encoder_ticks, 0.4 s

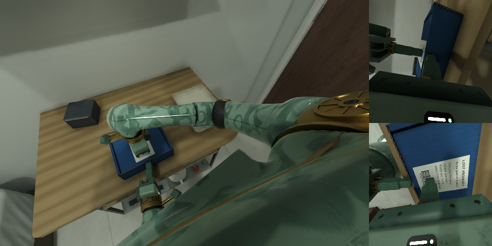R joints 48 18 -65 102 92 -129 31, 400 -59 880, 2 0 -100, 99 -13 2, 0. L joints 12 17 -80 99 -56 -66 23, 341 -48 856, 91 -38 -16, -16 2 -99, 0. Torso joints 377. Base. Camera 110 -43 1403, 46 -35 -82, -60 -80 0
2597,2258,1311,3209,3095,585,2405,0,2185,2246,1135,3172,1410,1300,2309,0,377,0,0,2048

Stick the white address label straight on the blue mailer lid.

2586,2267,1290,3243,3107,581,2443,0,2188,2246,1136,3172,1415,1301,2305,0,377,0,0,2048
